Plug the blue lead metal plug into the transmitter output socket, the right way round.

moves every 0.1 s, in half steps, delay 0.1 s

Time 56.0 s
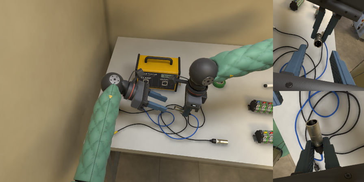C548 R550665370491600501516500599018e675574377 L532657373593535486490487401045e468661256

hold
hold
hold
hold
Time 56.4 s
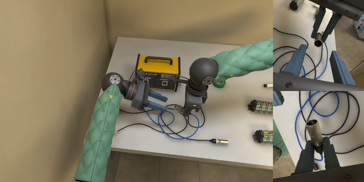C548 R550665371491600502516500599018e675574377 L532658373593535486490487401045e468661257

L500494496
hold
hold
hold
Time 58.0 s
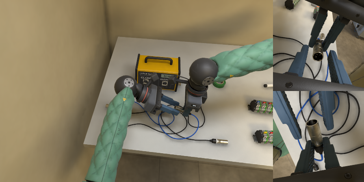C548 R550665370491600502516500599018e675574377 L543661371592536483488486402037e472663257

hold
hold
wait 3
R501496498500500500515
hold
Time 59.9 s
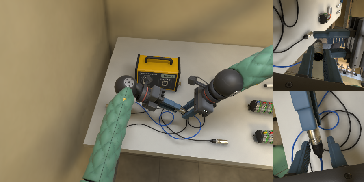C548 R550667371450586509517500599033e678545374 L543661372592536483533407483018e470662257

R502498496504500517500 L500496496415466516500e497488512
L500498496418468515500
L502498496423470513500
L499496497433474511500
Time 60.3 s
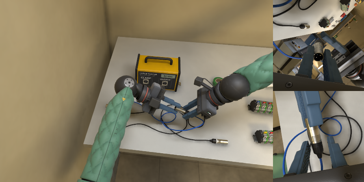C548 R550667371442581510517500599033e680544373 L543661371592536484539427556018e467660257

L499496497454482507500
L501496498479492504500
R502496494
L502496496
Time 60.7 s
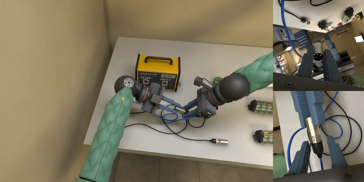C548 R550667371442581510517500599033e680544373 L543661372592536483536442573018e466659258

R502498496499500502467
hold
hold
hold
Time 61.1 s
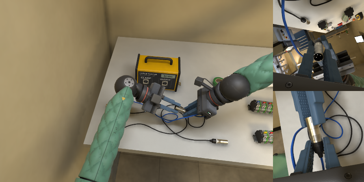C548 R550667371441580510517500599018e680544373 L543661372592536484536442573018e466659258

hold
hold
hold
hold
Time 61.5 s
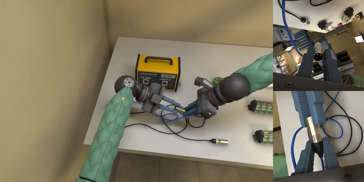C548 R550667371441580510517500599018e680544373 L543661372592536484536442573018e466659258

hold
hold
hold
hold
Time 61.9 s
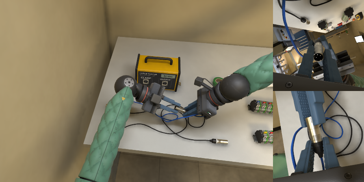C548 R550667371441580510517500599018e680544373 L543661372592536484536442573018e466659258

L500498496500500500516
hold
hold
hold
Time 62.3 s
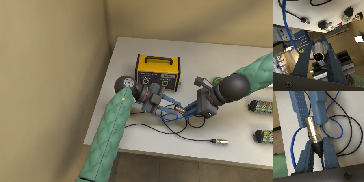C548 R550667371441580510517500599018e680544373 L543661371592536484536442573034e466659258

L492492499500500500505
L462480503
R499498497501502498500 L438474504500496500504e480484507
R496500505497510497500 L438480498499488502500
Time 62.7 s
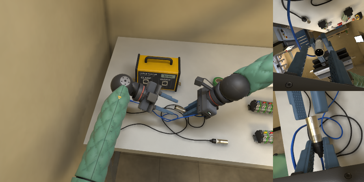C548 R550667371441580510517500599018e680544373 L538659372592536484536442574043e464658258

R493504510492518494500 L453490489497480503503
R492506514489526491500 L462494486497472503500
R490506518489530491500 L468500482496468505504
R489508521487530490500 L471504481496466505500
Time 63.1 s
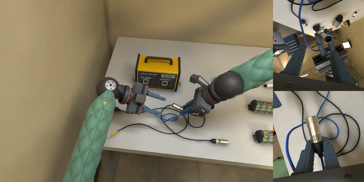C548 R548668374448584513533506594018e680548374 L527658371592538499523445580050e457661250

R488508523488530488500 L472504479496466505503
R487510521488532488500 L470504479496468505500e490524448
R487510521487532490500 L469504480495468502503
R486508522491534492500 L469504480495466502500
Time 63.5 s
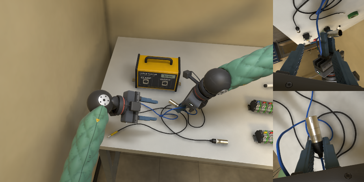C548 R545671380458590515555511583018e678559376 L521659367588542521504449586056e452667236

R486508522493536491500 L470504479496466505504
R486508522493534491500 L470502479496468505500
R488508523493534491500 L468504478496468505503
R488508523493534491500 L467506480495466507500
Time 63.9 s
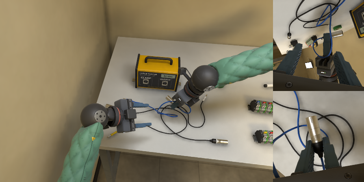C548 R542673385469593518575512565018e676572377 L514661363579546541483452586063e449671222

R486508522493536491500 L466504477496466505504
R487508521495536491500 L468502478497468503500
R488506523498534490500 L467504480496468505500
R488506523499534491500 L472504479496472505500
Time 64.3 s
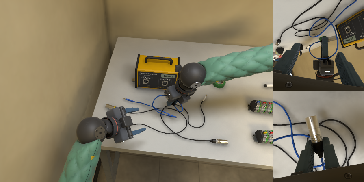C548 R539676391481596521591509541018e671585378 L506662358564551558464454581067e447674210

R486508522501536492500 L475502483497476503503
R486508522501536492500 L482502486497480503500
R488506523500536494500 L488500488497486501500
R488506523500536494500
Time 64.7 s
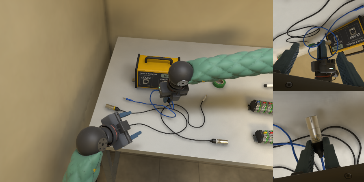C548 R536678396493597523599503515018e664599379 L501663355552554566451455575070e449677203

R490506519501532492500
R491504516500528494500
R495502517502520496500 L499496497
R500502526501510498500
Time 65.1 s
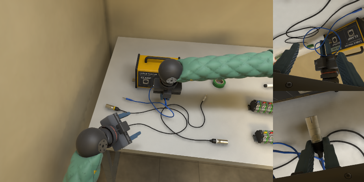C548 R534680401503597524600499492018e657608380 L501663355551554567450455574070e449678202

R501504533501504498500
R502502527
R502500516
R501496507
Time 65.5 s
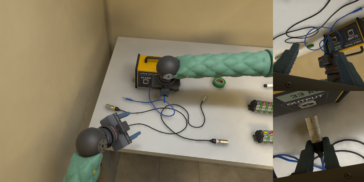C548 R534682408505597524599498488018e655610380 L500663355551554567450455574070e449678202

R500496500
hold
hold
hold
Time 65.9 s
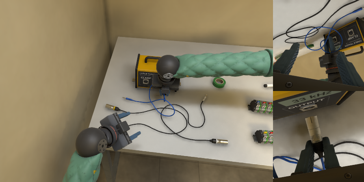C548 R534682409505597524599498488018e655610380 L500663355551554567450455574070e449677202

hold
hold
R501496498
hold
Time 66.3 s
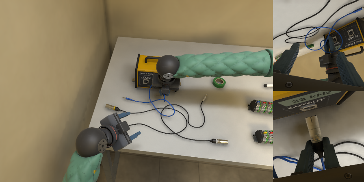C548 R534682409505597524599498488018e655610380 L500663355551554567450455574070e449677202

hold
hold
hold
hold
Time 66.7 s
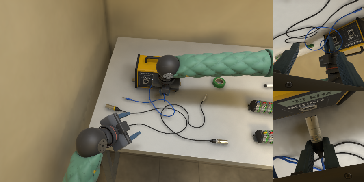C548 R534682409505597524599498488018e655610380 L500663355551554567450455574070e449677202

R501498503499500502500
R502498510
R502498512499500502500
R501496509499500502500
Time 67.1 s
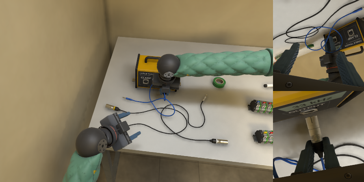C548 R534682410504597523599498488018e656609380 L500663355551554567450455574070e449677202

R501496507
R501496507
R501496507
R502496505
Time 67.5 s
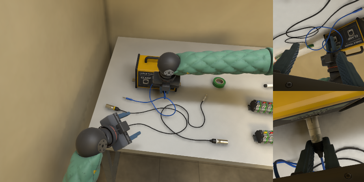C548 R534682413503597523599499488018e656609380 L500663355551554567450455574070e449677202

R501496503
hold
hold
hold
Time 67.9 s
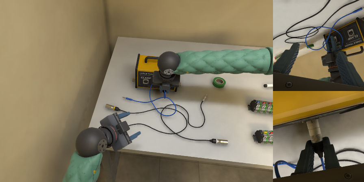C548 R535682414503597523599499489018e656609380 L500663355551554567450455574070e449678202

hold
hold
R501496503
R502496510
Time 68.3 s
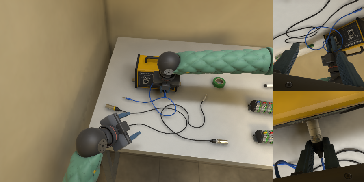C548 R535682414503597523599499489018e656609380 L500663355551554567450455574070e449677202

R503496512
R503496514
R502496516
R503496519
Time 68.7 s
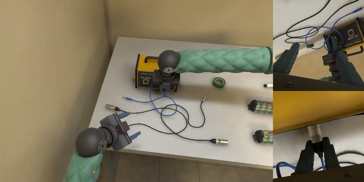C548 R535682416504598522599499488018e656609381 L500663355551554567450455574070e449677202

hold
L501498498
hold
hold
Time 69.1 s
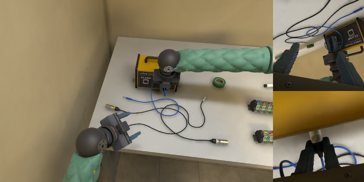C548 R535682416503598522599499489018e656608381 L501663355551554567450455574070e449677202

hold
hold
hold
R501496507
